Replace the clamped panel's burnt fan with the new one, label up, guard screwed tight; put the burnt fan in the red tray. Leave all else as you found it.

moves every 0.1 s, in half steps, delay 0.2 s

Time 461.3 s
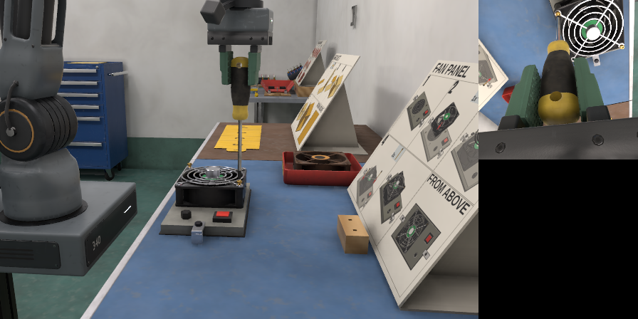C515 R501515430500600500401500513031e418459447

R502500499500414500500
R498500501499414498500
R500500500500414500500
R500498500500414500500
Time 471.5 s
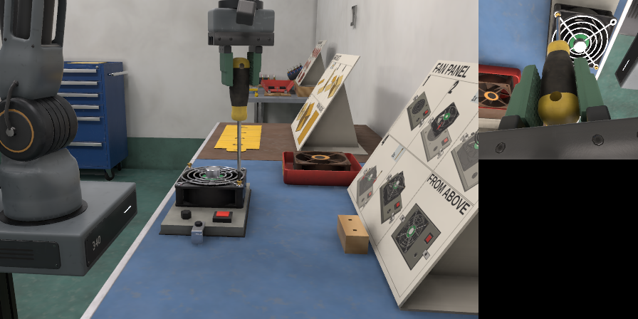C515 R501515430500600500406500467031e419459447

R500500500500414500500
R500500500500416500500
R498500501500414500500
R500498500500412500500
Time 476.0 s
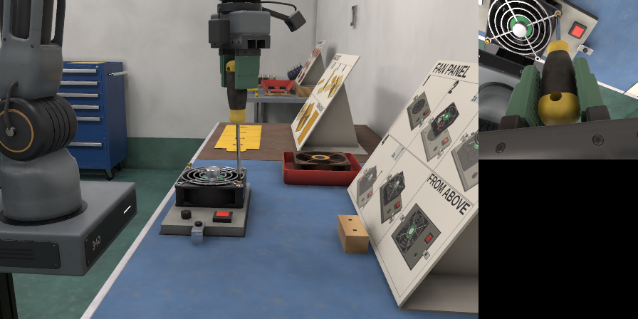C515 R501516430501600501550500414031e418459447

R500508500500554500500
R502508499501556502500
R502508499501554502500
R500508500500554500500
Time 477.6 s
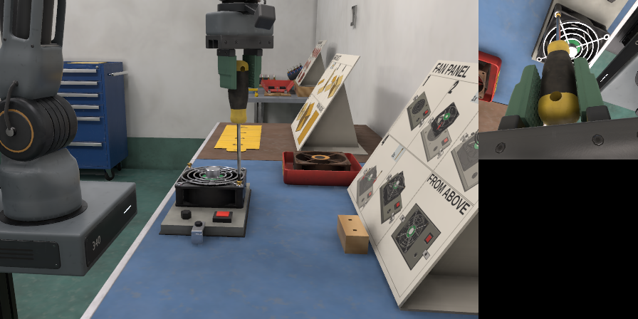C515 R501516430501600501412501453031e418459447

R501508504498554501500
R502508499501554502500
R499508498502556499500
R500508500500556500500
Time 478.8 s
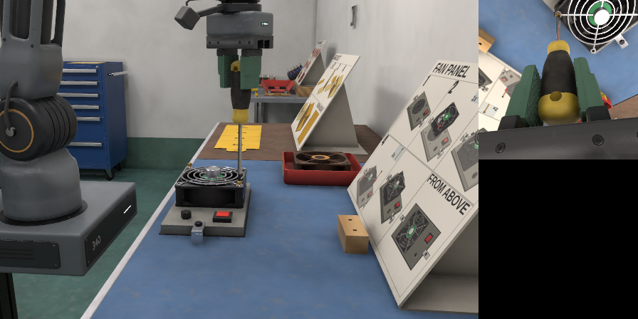C515 R500516430500600500424500565031e418459447

R500498500500516500500
R500496500500498500500
R500496500500492500500
R500498500500492500500
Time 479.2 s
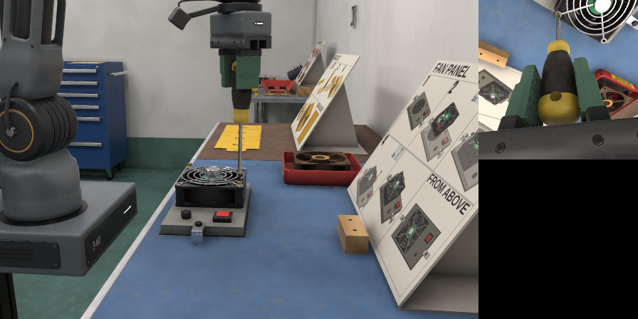C515 R500516430500600500440500580031e418459447

R500496500
R500496500
R500494500
hold
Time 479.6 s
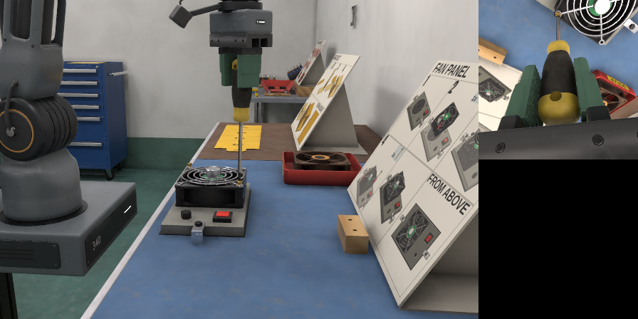C515 R500516430500600500437500577031e418459447

hold
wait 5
R499500498500480500500
R501500497500446500500
R502500499500424500500
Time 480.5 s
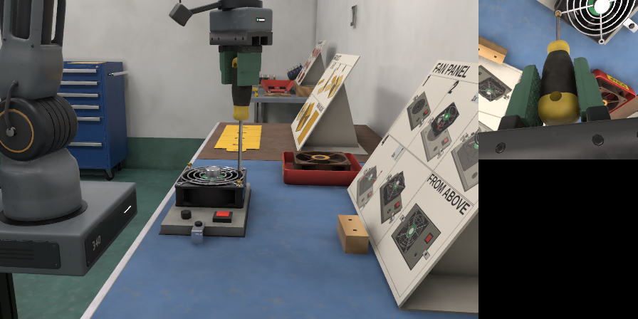C515 R500515430500600500437500577031e418459447

R500498500500416500500
R500498500500414500500
R500500500500414500500
R501502502500416500500
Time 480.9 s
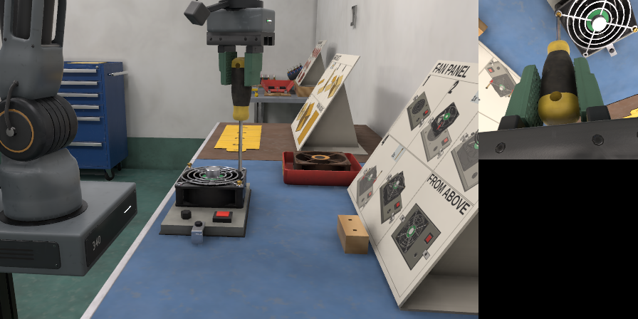C515 R501515430500600500408500538031e418459447

R499500503500414500500
R498500501500414500500
R499500496502414499500
R499500498502414499500
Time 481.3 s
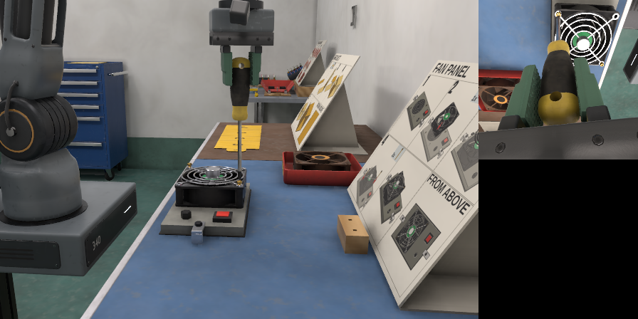C515 R501515430500600500403500475031e418459447

R501498502500414500500
R500498500500414500500
R500500500500414500500
R496500501499414498500
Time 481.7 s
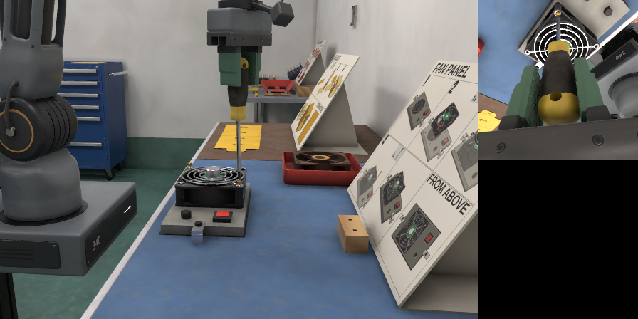C515 R501515430500600501437500422031e418459447

R496500501499414498500
R500498500500414500500
R502498499500414500500
R502500499500416500500
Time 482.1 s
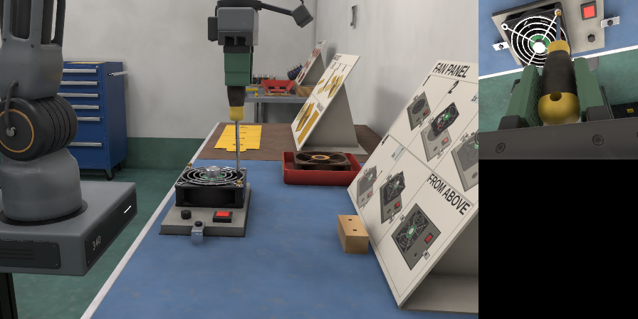C515 R501515430501600500497500400031e418459447

R500500500500414500500
R500500500500434500500
R500498500500468500500
hold
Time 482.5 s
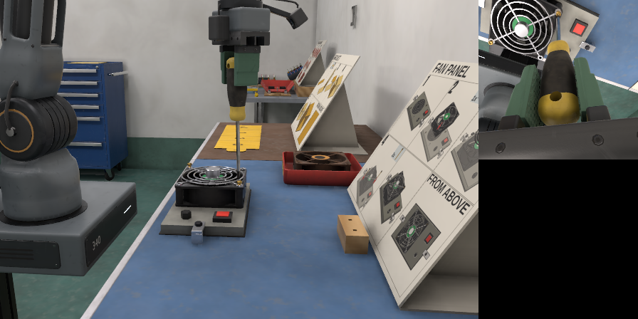C515 R501515430500600501557501418031e418459447

hold
R500500500500500500500
hold
hold
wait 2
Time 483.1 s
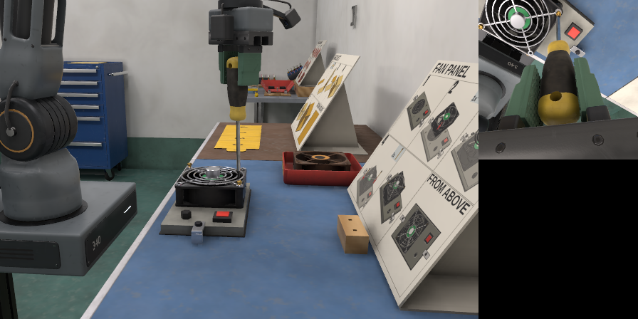C515 R501515430500600501568501427031e418459447

R502500499
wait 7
R500502500
hold
R500504500
R500504500
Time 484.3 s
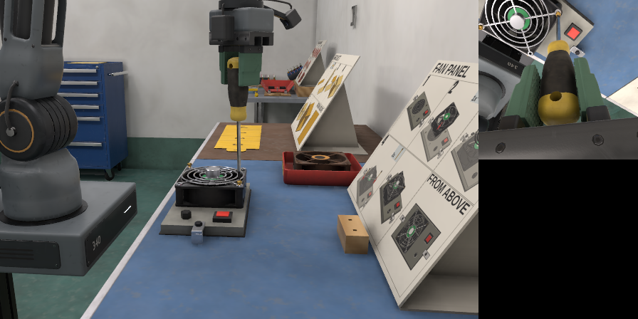C515 R501515430500600501568501427031e418459447

R500506500
R500506500
R500506500
hold
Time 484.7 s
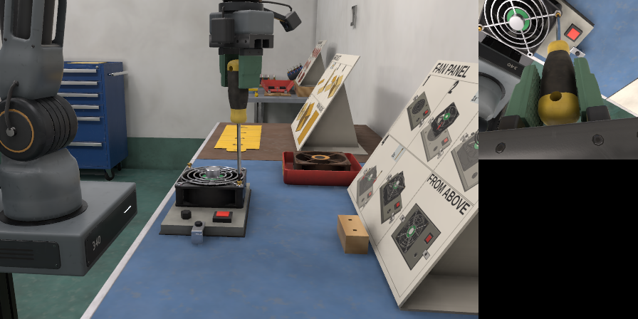C515 R501516430500600501568501427031e419459447

hold
hold
R500504500
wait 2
R500506500
R500508500
hold
R500508500500512500500
R498508501500532500500
R498506501500548500500
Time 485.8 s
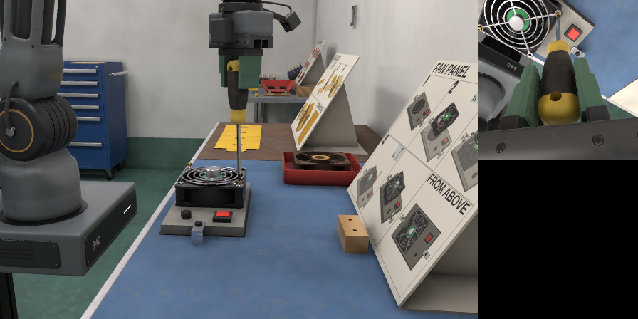C515 R501516430500600501568500426031e419459447

R498508501500554500500
R502508499501554502500
R502508499501554502500
R502508499501554502500
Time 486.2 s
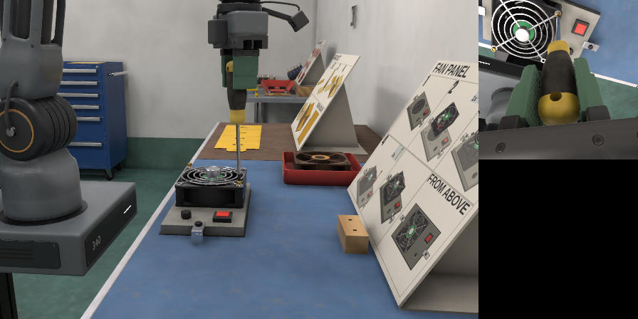C515 R501517430501600500539500408031e418459447

R498508501500554500500
R498508501500556500500
R499508503500556500500
R502508499501554502500
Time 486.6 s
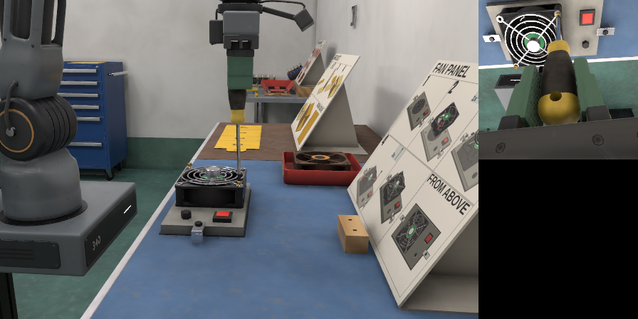C515 R501517430501600500500500400031e418459447

R503508501501554502500
R502508499501554502500
R500508500500554500500
R499508498502556499500
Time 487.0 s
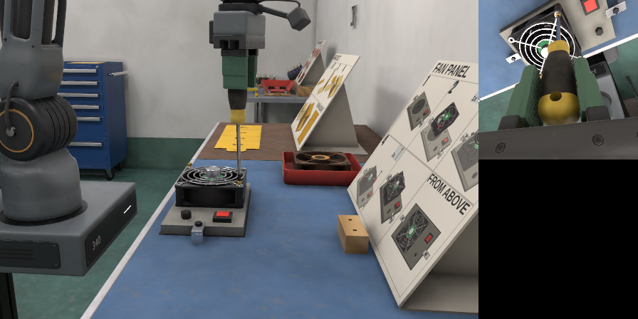C515 R501517430500600500461500408031e419459447

R500508500500554500500
R500508500500554500500
R500508500500554500500
R501508502500556500500
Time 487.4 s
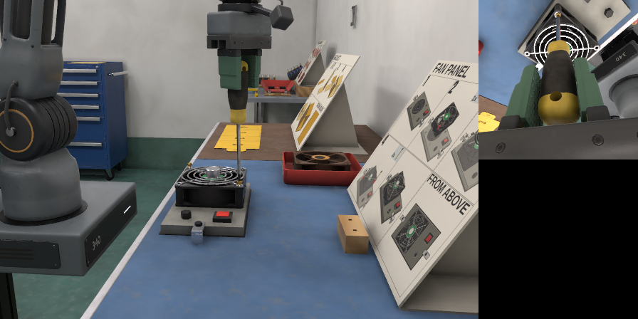C515 R501517430500600500428500431031e418459447

R501508502500556500500
R501508502500554500500
R499508498502554499500
R501508497503554501500
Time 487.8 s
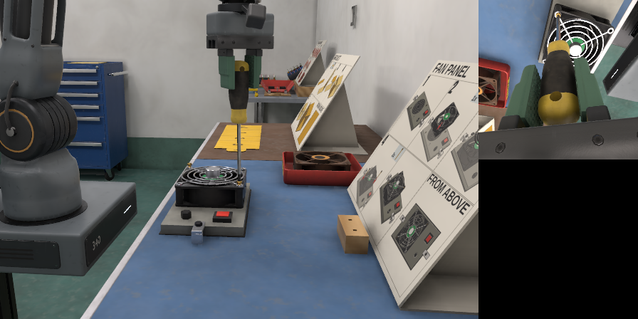C515 R501517430500600499407500465031e418459447

R502508499501554502500
R500508500500556500500
R500508500500554500500
R500508500500554500500
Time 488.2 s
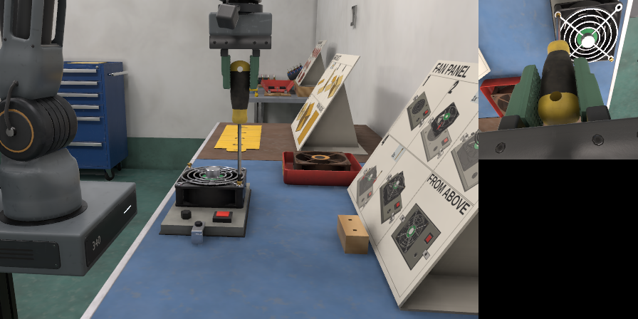C515 R501517430500600500400500503031e418459447

R502508499501554502500
R500508500500556500500
R500508500500556500500
R500508500500554500500
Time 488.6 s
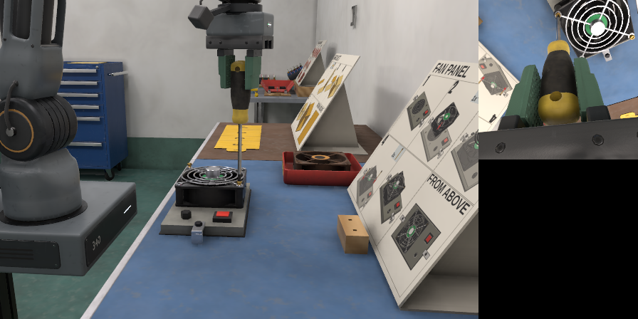C515 R500517430500600500409500543031e418459447

R500508500500554500500
R500502500500540500500
R500498500500514500500
R500496500500498500500
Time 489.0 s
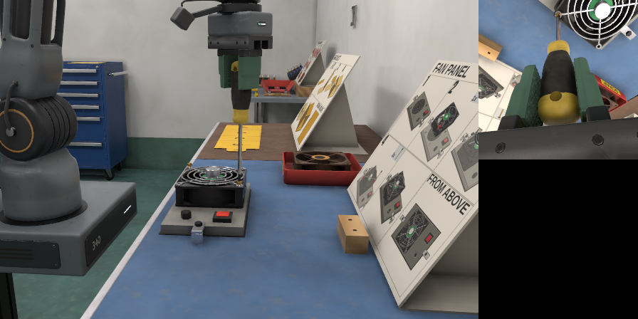C515 R500517430500600500433500574031e418459447

R500496500500492500500
R500498500500492500500
R500498500
R498496501
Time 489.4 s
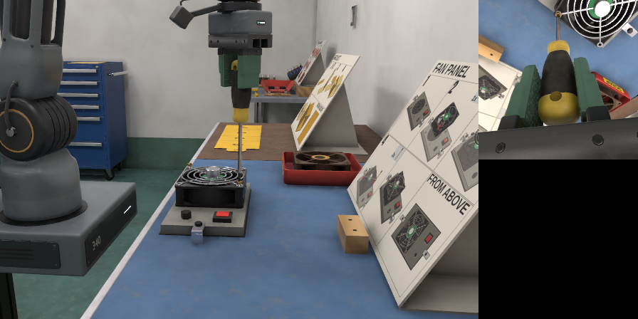C515 R500516430500600500432500573031e418459447

R500494500
R500494500
hold
hold
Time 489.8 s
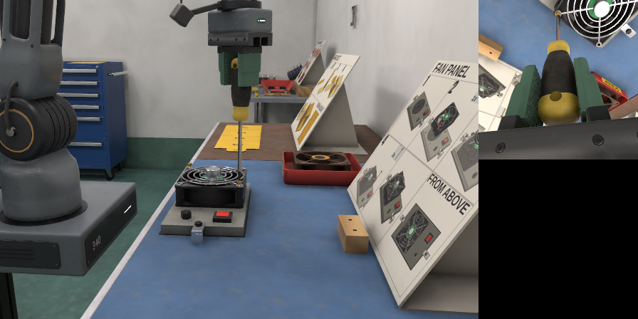C515 R500515430500600500431500573031e418459447

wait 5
R500498500500480500500
R502498499500446500500
R502500499500424500500
R499502498500416500500
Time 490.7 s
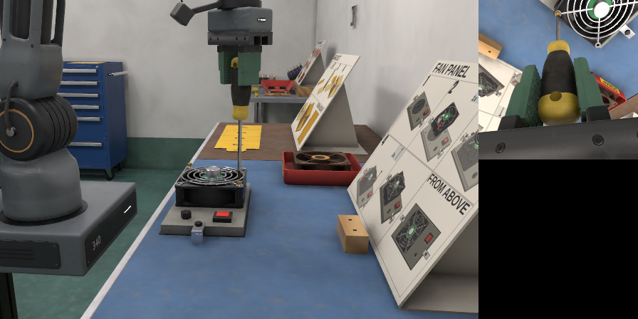C515 R500515430500600500427500569031e418459447

R500500500500416500500
R500500500500414500500
R500500500500414500500
R500500500500414500500
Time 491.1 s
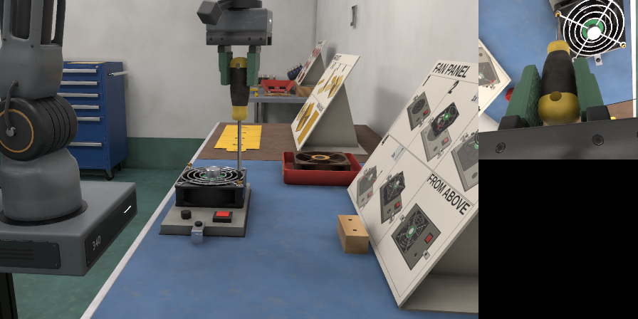C515 R500515430500600500401500516031e418459447

R501498502500414500500
R500498500500414500500
R500500500500414500500
R500500500500416500500
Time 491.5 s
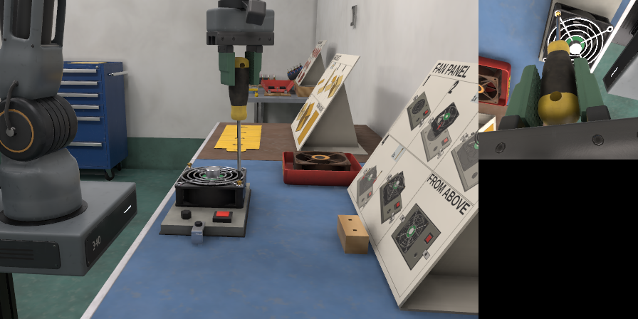C515 R501515430500600500412500453031e418459447

R500500500500414500500
R500498500500414500500
R500498500500414500500
R501500502500414500500
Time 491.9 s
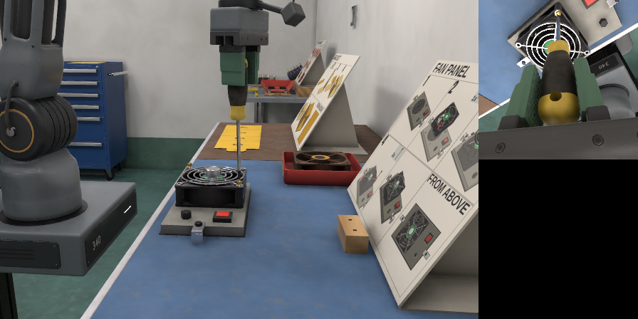C515 R501515430500600500457500410031e418459447

R500500500500416500500
R500500500500414500500
R500500500500414500500
R500500500500414500500
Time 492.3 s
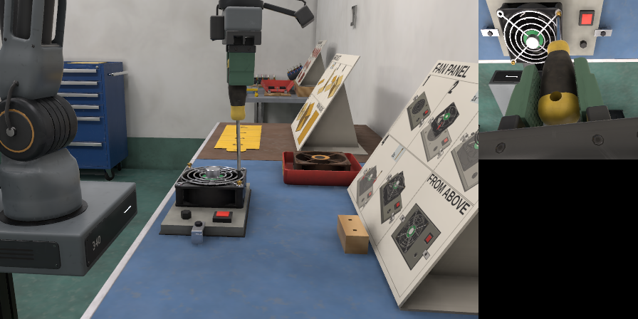C515 R501515430500600500519500402031e418459447

R499500498500434500500
R499500498500468500500
hold
hold
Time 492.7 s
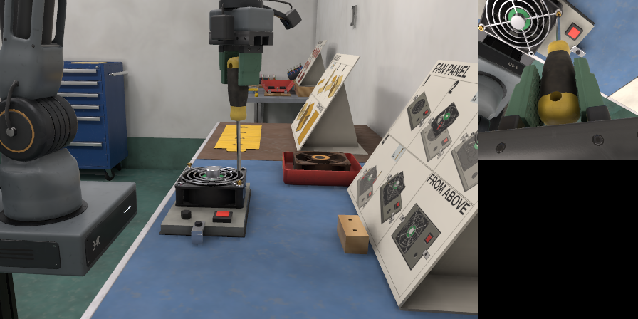C515 R501515431500600500571500429031e418459447

hold
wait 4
R501500502500498500500
hold
hold
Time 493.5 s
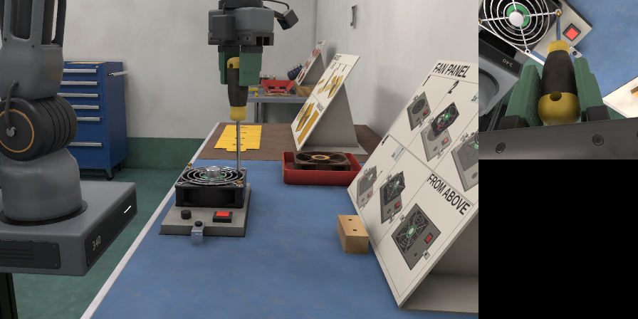C515 R501515431500600500573500432031e418459447

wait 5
R500502500
R500504500
R500506500
R499506498
R499504498
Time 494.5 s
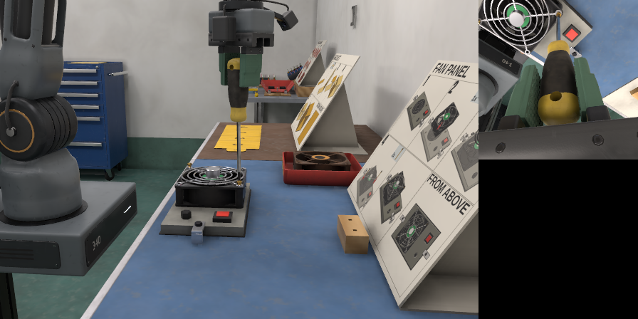C515 R501516431500600500574500433031e418459447

R500504500
hold
hold
hold
hold
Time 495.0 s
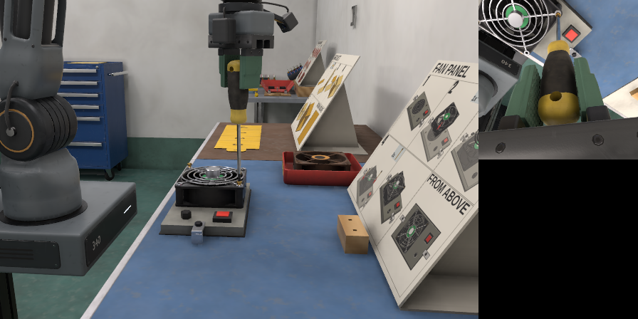C515 R501516431500600500574500432031e419459447

hold
R500506500
hold
R500508500
hold
R499508498502512499500
R500508500500534500500
R500508500500550500500
R500506500500554500500
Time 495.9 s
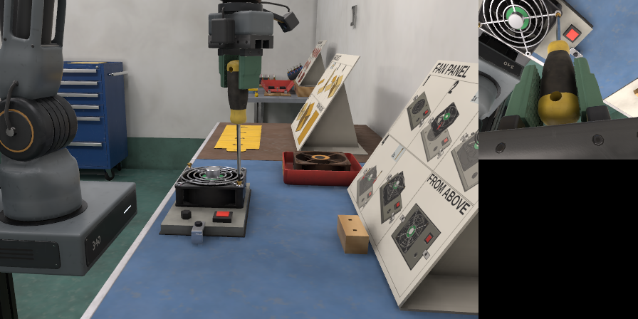C515 R501517430500600501569500428031e418459447

R500508500500554500500
R502508499501554502500
R502508499501554502500
R500508500500554500500
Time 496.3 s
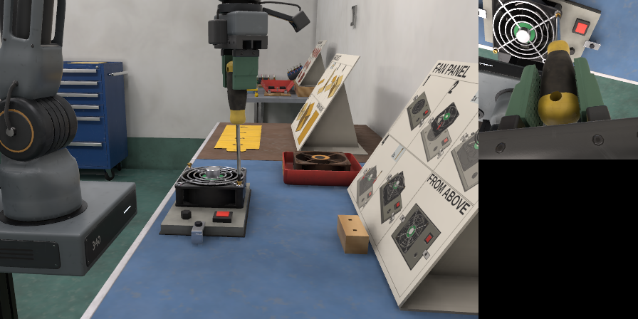C515 R501517430501600500536500407031e418459447

R500508500500554500500
R500506500500554500500
R501508502500554500500
R500508500500554500500
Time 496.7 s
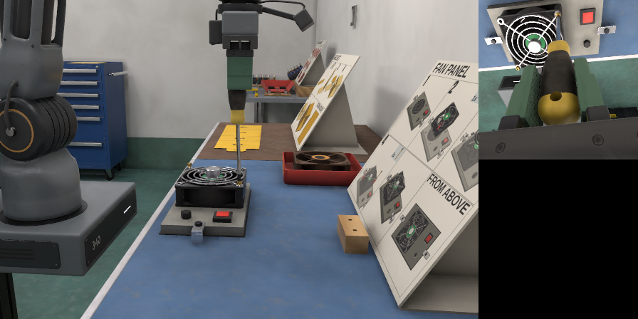C515 R501517430500600500497500400031e418459447

R502508499501554502500
R502508499501554502500
R500508500500554500500
R500508500500554500500
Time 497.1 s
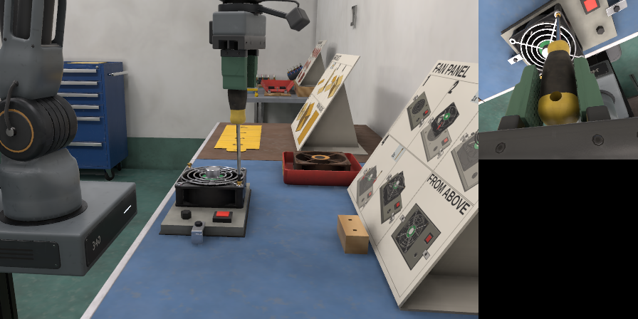C515 R501517430500600500458500409031e419459447

R500508500500554500500
R500508500500554500500
R500508500500556500500
R500508500500554500500
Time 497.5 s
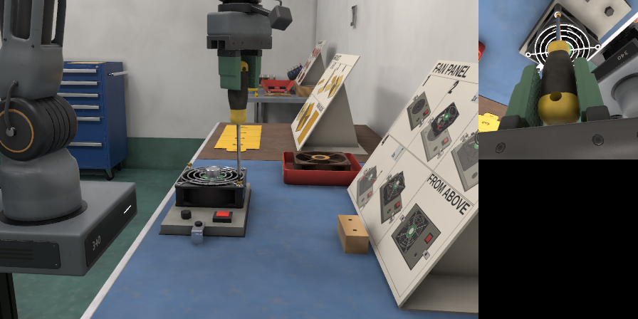C515 R501517430500600500426500433031e418459447

R502508499501554502500
R500508500500554500500
R500508500500556500500
R500508500500556500500
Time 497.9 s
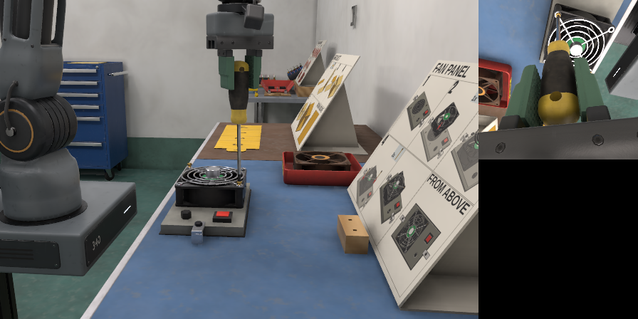C515 R501517430500600500406500467031e418459447

R502508499501554502500
R502508499501554502500
R500508500500554500500
R500508500500554500500
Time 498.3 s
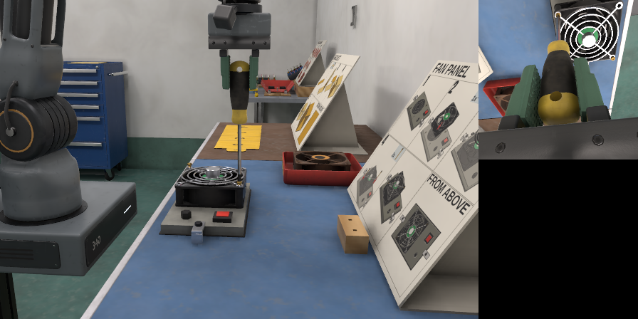C515 R500517430500600500400500507031e418459447

R500508500500554500500
R502508499501556502500
R500508500500556500500
R501508504498554501500
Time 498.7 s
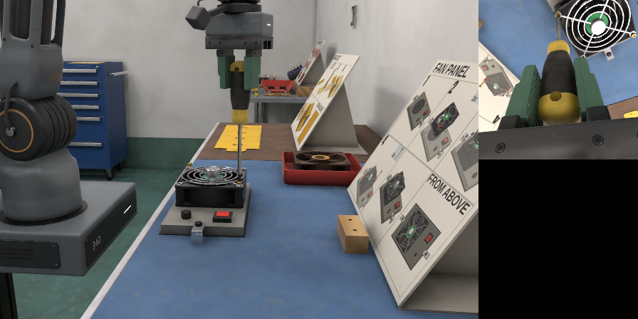C515 R500517430500600500411500545031e418459447

R501502504498540501500
R504498499501516502500
R499496498502498499500
R500496500500490500500
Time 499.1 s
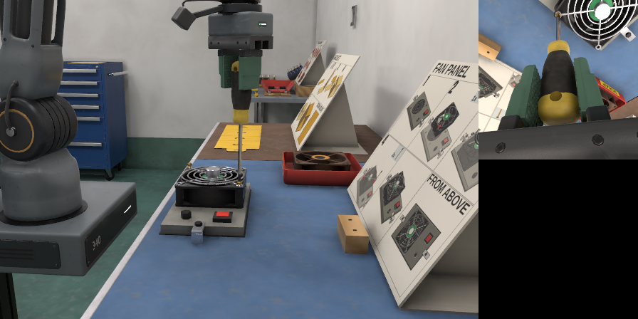C515 R500517431500600499430500571031e418459447

R500498500500492500500
R502498499
R499496498
R500494500
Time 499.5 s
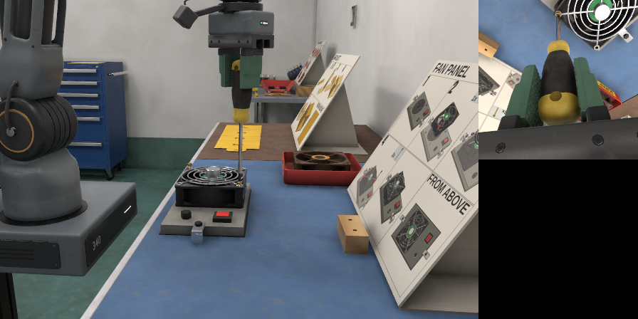C515 R501516430500600500427500568031e418459447

R500496500
hold
R500498500
hold
hold
